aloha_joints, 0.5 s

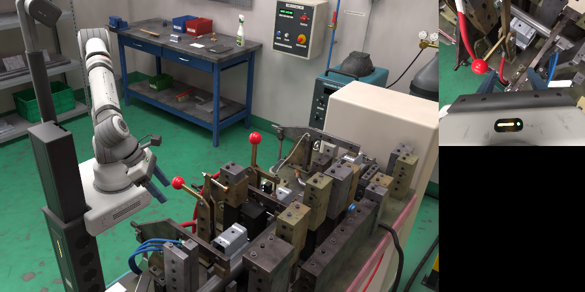R joints 118 1 116 -141 -56 -90, -41 -439 1255, 37 -42 -83, -74 -67 1, 68. Torso joints 602. Base. Camera -597 -1150 1933, 64 58 -51, 68 -74 2
[2.059, 0.010, 2.027, -2.462, -0.985, -1.579, 0.62, 0.602, 0.000, 0.000, 0.000]

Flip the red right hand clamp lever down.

[2.063, -0.211, 2.351, -2.375, -0.715, -1.411, 0.62, 0.602, 0.000, 0.000, 0.000]
